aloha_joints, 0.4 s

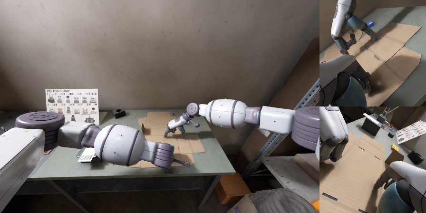R joints 108 40 -105 84 121 -45 -60, 752 -102 20, 0 1 -100, 7 100 1, 77, tips 24 -10 151, 22 120 155, 9 54 93. L joints 103 29 -107 121 34 -77 95, 568 -49 -1, -5 2 -100, -98 17 5, 11, tips 24 -22 135, 30 -52 80, 8 -54 93. Torso joints 463. Base. Head 0 33. Camera 211 0 622, 84 0 -54, 0 -100 0
[1.792, 0.507, -1.873, 2.120, 0.586, -1.351, 1.656, 0.09, 0.024, -0.022, 0.135, 0.030, -0.052, 0.080, 0.008, -0.054, 0.093, 1.884, 0.698, -1.831, 1.469, 2.104, -0.788, -1.042, 0.64, 0.024, -0.010, 0.151, 0.022, 0.120, 0.155, 0.009, 0.054, 0.093, 0.463, 0.000, 0.000, 0.000, -0.001, 0.575]

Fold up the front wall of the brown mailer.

[1.788, 0.507, -1.869, 2.139, 0.578, -1.371, 1.665, 0.06, 0.024, -0.026, 0.133, 0.030, -0.051, 0.079, 0.009, -0.055, 0.093, 1.878, 0.691, -1.839, 1.462, 2.099, -0.787, -1.041, 0.63, 0.026, -0.009, 0.152, 0.023, 0.118, 0.156, 0.009, 0.054, 0.093, 0.463, 0.000, 0.000, 0.000, -0.002, 0.575]
